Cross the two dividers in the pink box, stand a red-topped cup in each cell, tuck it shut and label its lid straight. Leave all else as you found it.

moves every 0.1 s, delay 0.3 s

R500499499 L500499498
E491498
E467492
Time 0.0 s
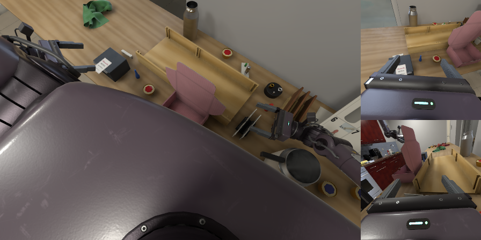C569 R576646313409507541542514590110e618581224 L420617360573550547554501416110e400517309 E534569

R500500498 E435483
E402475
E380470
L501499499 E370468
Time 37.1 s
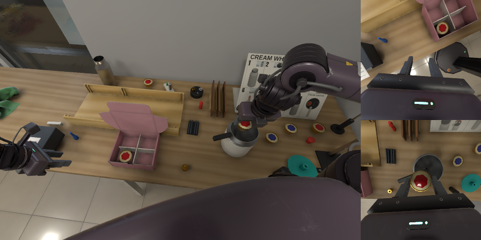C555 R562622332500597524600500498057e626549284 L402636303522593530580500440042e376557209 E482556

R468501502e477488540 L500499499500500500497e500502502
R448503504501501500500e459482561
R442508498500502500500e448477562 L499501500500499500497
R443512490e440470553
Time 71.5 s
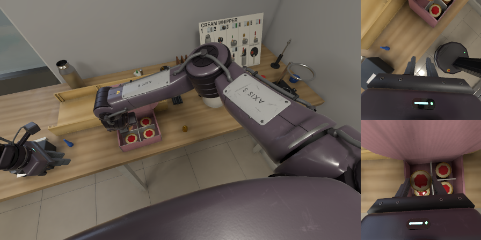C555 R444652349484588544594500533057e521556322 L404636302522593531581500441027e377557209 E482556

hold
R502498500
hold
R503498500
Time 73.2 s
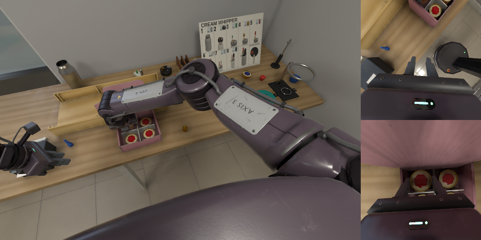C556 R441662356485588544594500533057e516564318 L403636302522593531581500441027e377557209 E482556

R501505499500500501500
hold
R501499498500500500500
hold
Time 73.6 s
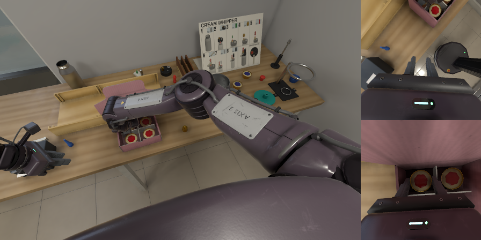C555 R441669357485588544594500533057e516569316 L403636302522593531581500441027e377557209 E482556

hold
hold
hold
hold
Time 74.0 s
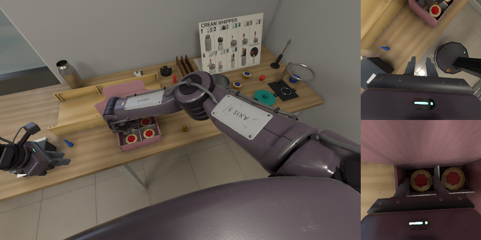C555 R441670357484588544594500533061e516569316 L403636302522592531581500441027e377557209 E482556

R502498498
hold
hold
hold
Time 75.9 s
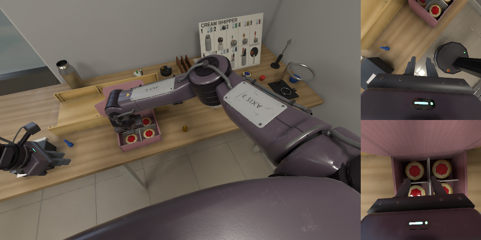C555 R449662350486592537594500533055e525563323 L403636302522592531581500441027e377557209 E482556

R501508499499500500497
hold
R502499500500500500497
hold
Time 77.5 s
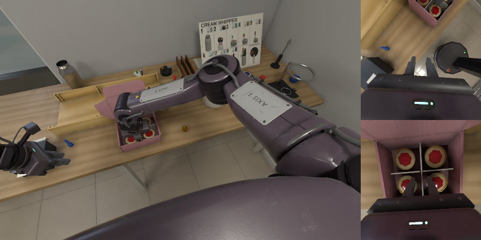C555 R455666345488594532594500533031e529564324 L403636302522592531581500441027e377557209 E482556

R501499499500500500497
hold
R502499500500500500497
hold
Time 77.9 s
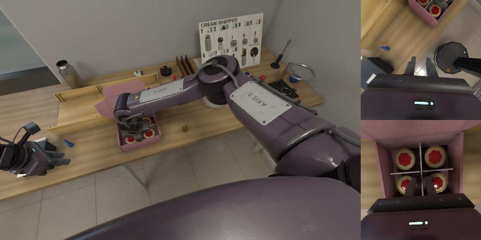C555 R455667346489594532594500533025e529565324 L403636302522592531581500441027e377557209 E482556

R502499499500500500497
R501499499
R501499499500500500497
hold
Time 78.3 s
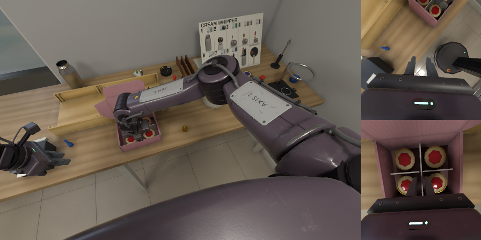C555 R455667346489594532594500533019e528564324 L403636302522592531581500441027e377557209 E482556

R501499499500500501497
hold
R502499500500500500497
hold
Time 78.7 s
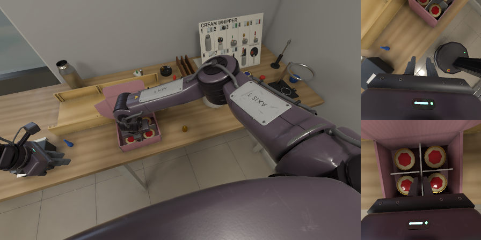C555 R455666346489594532594500533013e528564324 L403636302522592531581500441027e377557209 E482556

R501499499500500500497
R501499499500500500510
hold
hold
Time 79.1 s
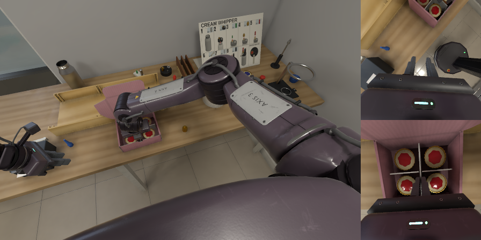C556 R455666346489594532594500533004e529564324 L403636302522593531581500441027e377557209 E482556

hold
hold
hold
hold
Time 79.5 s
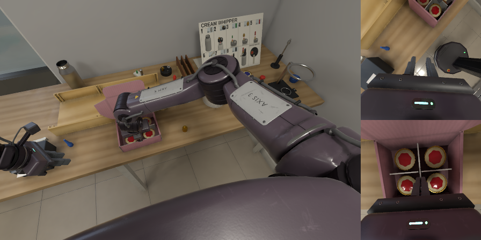C555 R455666346489594532594500533007e529564324 L403636302522592531581500441027e377557209 E482556

hold
R502487499 L504497512500502500500
R503474500500498500503 L506495527500504500500
R509467506501490500500 L508494541500506500500
R516466511500480501504 L509493549501507500500
R521466514500474501500 L511492551501507500500e509515556
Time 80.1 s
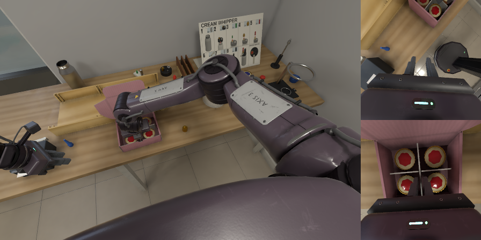C555 R455664346489594532594500533014e529563325 L404635305523592531580500440027e377559211 E482556

R524468514500471501507 L511492550500509500500e510500557
R524469512500470501500 L510493548501513500500e512488557
R522470512501470500500 L507495545502517499500e516482556
R521470513501470500500 L504498534502521499500e518480551
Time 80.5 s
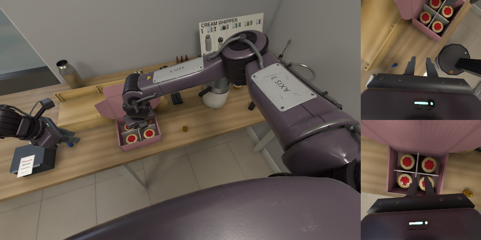C556 R461650350480594529582500557018e543552330 L407633325527592529574500432027e379569232 E482556

R521471514500470501504 L502500524502523499500e520479547
R522472515500470501500 L504498522502519499500e523479542
R521473517500470500500 L507495523501512500500e527481540
R518476521500470500500 L507495518500507500500e526487533
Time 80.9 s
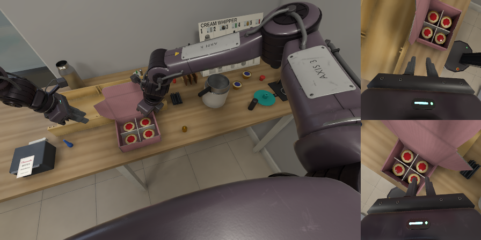C556 R470637356469593518549500587021e559541330 L409632344535591522554500416027e384562255 E482556

R514479525501470501500 L506496512501504500500e519492522
R507487528501474501500 L503498505
R500494529500479500500
R497499523500484500500
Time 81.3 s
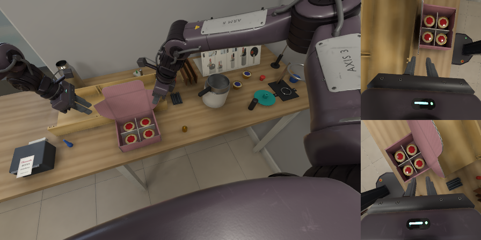C556 R478625364463593501504500600025e566532328 L411630354540591515534500406027e393554270 E482556

R497499516501490500500 L500499498
R500500507501495500500
hold
hold
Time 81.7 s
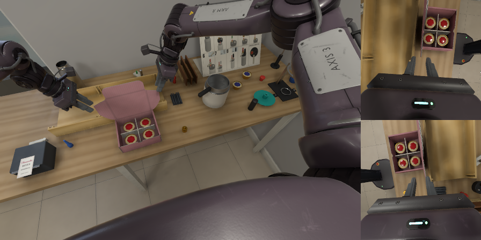C556 R480622376464593489471500596025e556531329 L412631356540591515533501406027e395554272 E482556

hold
hold
hold
R500500498 L501500498
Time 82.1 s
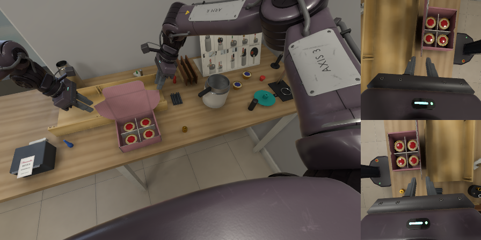C556 R479622379464593488467499594025e553532329 L412630356540591515533501406027e395553272 E482556

L501500497
hold
R501499498
hold
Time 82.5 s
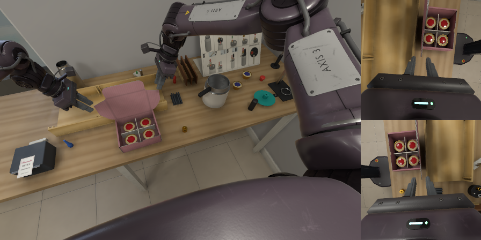C556 R479622379464593489467499594025e553532329 L412631356540590515533501406027e395553272 E482556

L502499498
R499504498 L504503498
R496511497 L507510499e506501506
R494516496499500500497 L509515500499500501495e509501509
R495517496 L509516500e510502508
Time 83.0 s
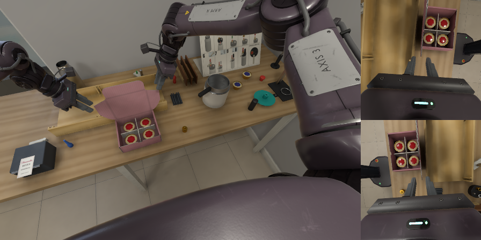C556 R479622378464593489467499594025e553532329 L412631355540591515533501406027e395554272 E482556

R496515497 L508515500500500500500e509504507
R496512497 L508512500
R498509497 L505508499
R500503498
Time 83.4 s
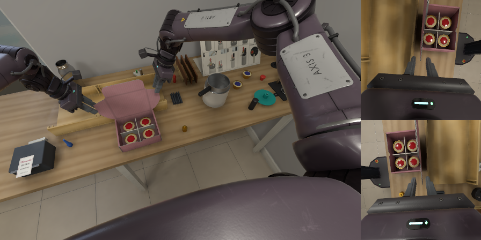C556 R476628378465593488467500594022e550535329 L415636356539591514533500406027e396553273 E482556

L501500498
R501499498500500500495 L502499498500500500495
hold
L501499498500500500495
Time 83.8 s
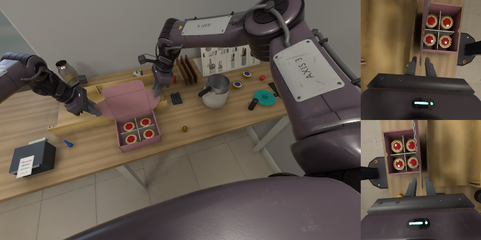C556 R475632377464593488467500594022e549538329 L416640357539591514533500406022e398555274 E482556

hold
R501499499500500500495 L501499498500500500497
hold
R502499498501500500497 L502499498500500500497
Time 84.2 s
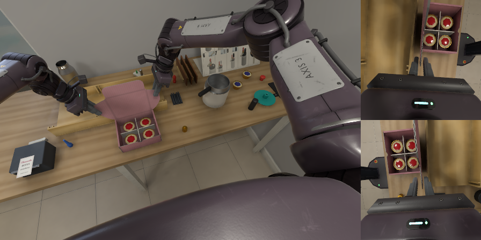C556 R475632377465593488467500594017e548538330 L416640357540591514533500406012e398555274 E482556

hold
R501499499500500500497 L502499497500500500497
R501499499
R502499498500500500497
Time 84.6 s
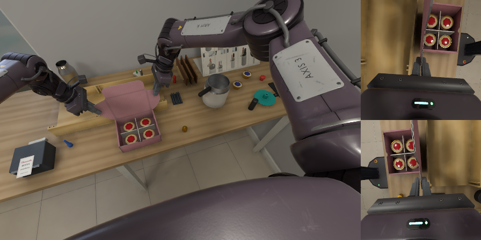C556 R475632377465593488467500594007e549538330 L416640357540591514533500406002e398555274 E482556

L501499498500500500504
hold
hold
hold
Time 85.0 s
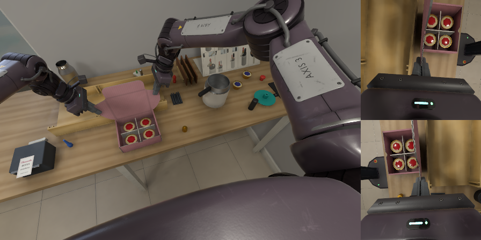C556 R475632377465593488467500594001e549538329 L416640356540591514533500406001e398555274 E482556

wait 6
R502499499
hold
hold
R503498497500505501500 L502499496500495500500
R503499496500511501500 L503499494500489500500
R503499493500517500500 L504500491500483500500
R503499492500523500500 L505499490500477500500
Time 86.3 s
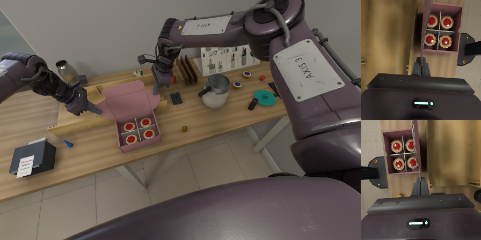C556 R475632377465593488468500595001e549538329 L416640356539591514534500406001e398555274 E482556

R502499491500527501500 L507499489501473500500
R501499490500529501500 L508499490501471499500
R500499489500530501500e510504500 L510500490501470499500
R499499489501531501500e506503500 L511500491502469500500
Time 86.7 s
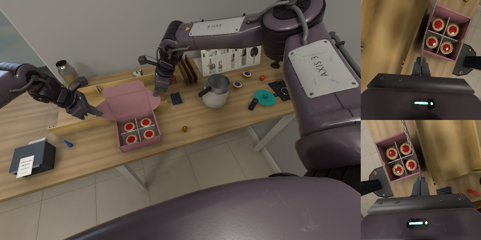C556 R475632374463593499496499600001e557538330 L418640354533591525560501420001e390558264 E482556

R498499489501531502500e502504500 L512500492502469500500
R498500489501530502500 L512501493503470500500
R497500489503528503500 L512501493505472500500
R497501487505527504500 L512502493506473500500
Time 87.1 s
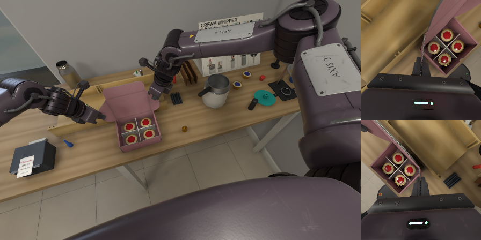C556 R475632370465592518542498591001e563540330 L422640350518590540589502455001e384562254 E482556

R497502486506526505500 L513503494508474500500
R497503487506525506500 L512504494509476500500
R498504487507521507500 L511505494510479500500
R499505487509518507500 L510505495512482500500e506510503
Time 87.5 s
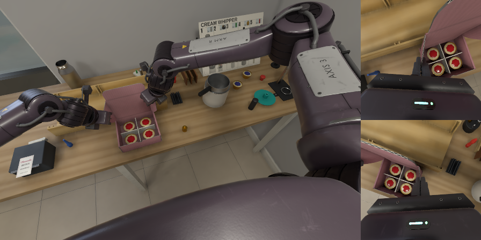C556 R473632365473589538576496565001e562542331 L427641347498586551600504497001e384566252 E482556

R501506487510513507500 L509506495513487501500
R502507487511508507500 L507507494513493502500
R503508488511504506500 L505508493513497504500
R503508488512501505500 L504508493512499504500
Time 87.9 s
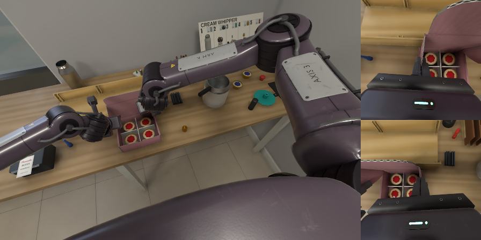C556 R472635361478581554592498540001e556546331 L431643346483578560597502526001e386572253 E482556

R504509489512499504500 L504508493512500504500
R504509490512499504500 L504508494512501505500
R504509491511500504500 L503508495511501505500
R504508492510500504500 L503508496511500504500e522494534
